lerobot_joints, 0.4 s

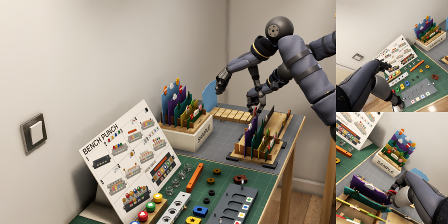R joints 57 14 -83 108 19 -97 85, 475 36 159, 5 -1 -100, 100 -1 5, 0, tips 15 36 124, 16 56 126, 7 45 63, -10 43 56, -22 42 51. L joints 3 73 39 118 79 -100 17, 404 460 431, 0 0 -100, -100 0 0, 96, tips 15 12 123, 21 -106 124, 4 -106 125, -13 -107 122, -28 -104 102. Torso joints 812. Base. Camera 50 1599 929, 42 -80 -43, -89 -45 -4
{"right_j1.pos": 57.1, "right_j2.pos": 14.2, "right_j3.pos": -83.3, "right_j4.pos": 108.4, "right_j5.pos": 18.8, "right_j6.pos": -96.6, "right_j7.pos": 85.4, "right_grip.pos": 0, "right_thumb_x.pos": 15.2, "right_thumb_y.pos": 36.0, "right_thumb_z.pos": 124.1, "right_index_x.pos": 16.3, "right_index_y.pos": 55.6, "right_index_z.pos": 125.6, "right_middle_x.pos": 6.6, "right_middle_y.pos": 45.1, "right_middle_z.pos": 62.9, "right_ring_x.pos": -10.4, "right_ring_y.pos": 42.9, "right_ring_z.pos": 55.9, "right_little_x.pos": -21.9, "right_little_y.pos": 41.5, "right_little_z.pos": 51.2, "left_j1.pos": 3.3, "left_j2.pos": 72.8, "left_j3.pos": 38.7, "left_j4.pos": 118.1, "left_j5.pos": 79.1, "left_j6.pos": -99.9, "left_j7.pos": 16.9, "left_grip.pos": 100, "left_thumb_x.pos": 15.0, "left_thumb_y.pos": 12.0, "left_thumb_z.pos": 123.1, "left_index_x.pos": 21.1, "left_index_y.pos": -105.7, "left_index_z.pos": 124.2, "left_middle_x.pos": 4.0, "left_middle_y.pos": -106.2, "left_middle_z.pos": 125.3, "left_ring_x.pos": -12.6, "left_ring_y.pos": -106.9, "left_ring_z.pos": 121.5, "left_little_x.pos": -28.1, "left_little_y.pos": -104.4, "left_little_z.pos": 102.2, "t1.pos": 811.8, "forward.pos": 0.0, "left.pos": 0.0, "turn_left.pos": 0.0}

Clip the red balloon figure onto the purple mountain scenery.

{"right_j1.pos": 56.6, "right_j2.pos": 13.5, "right_j3.pos": -83.8, "right_j4.pos": 107.3, "right_j5.pos": 18.0, "right_j6.pos": -95.8, "right_j7.pos": 85.6, "right_grip.pos": 0, "right_thumb_x.pos": 16.2, "right_thumb_y.pos": 46.7, "right_thumb_z.pos": 120.5, "right_index_x.pos": 17.9, "right_index_y.pos": 44.1, "right_index_z.pos": 121.6, "right_middle_x.pos": 6.6, "right_middle_y.pos": 45.1, "right_middle_z.pos": 62.7, "right_ring_x.pos": -10.2, "right_ring_y.pos": 42.5, "right_ring_z.pos": 56.0, "right_little_x.pos": -21.4, "right_little_y.pos": 41.0, "right_little_z.pos": 51.6, "left_j1.pos": 3.3, "left_j2.pos": 72.8, "left_j3.pos": 38.7, "left_j4.pos": 118.0, "left_j5.pos": 79.1, "left_j6.pos": -99.9, "left_j7.pos": 16.8, "left_grip.pos": 100, "left_thumb_x.pos": 15.0, "left_thumb_y.pos": 12.0, "left_thumb_z.pos": 123.1, "left_index_x.pos": 21.1, "left_index_y.pos": -105.6, "left_index_z.pos": 124.2, "left_middle_x.pos": 4.0, "left_middle_y.pos": -106.2, "left_middle_z.pos": 125.3, "left_ring_x.pos": -12.6, "left_ring_y.pos": -106.9, "left_ring_z.pos": 121.5, "left_little_x.pos": -28.2, "left_little_y.pos": -104.4, "left_little_z.pos": 102.2, "t1.pos": 811.8, "forward.pos": 0.0, "left.pos": 0.0, "turn_left.pos": 0.0}
